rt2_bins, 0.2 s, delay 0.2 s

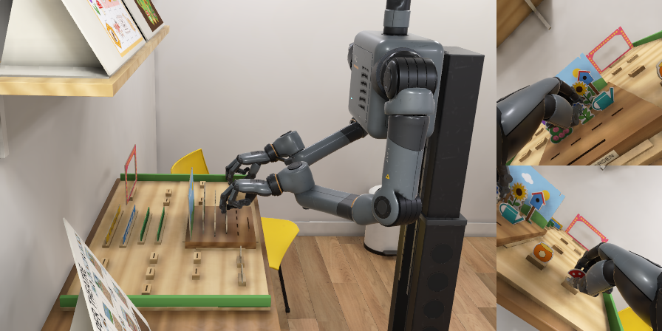R 435 -303 48, 40 3 -92, 91 7 40, 14, tips 18 43 122, 26 74 125, 6 73 124, -12 33 67. L 461 -41 62, 51 -1 -86, -86 4 -51, 0, tips 21 -57 114, 25 -68 125, 6 -65 128, -12 -33 68. Base. Camera 486 1488 704, -4 -95 -31, -100 4 3

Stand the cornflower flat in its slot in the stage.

0 128 128 128 128 128 128 218 128 128 128 128 128 128 128 128 128 128 128 128 128 128 128 128 128 128 190 124 153 138 129 122 128 128 123 128 128 128 128 128 128 128
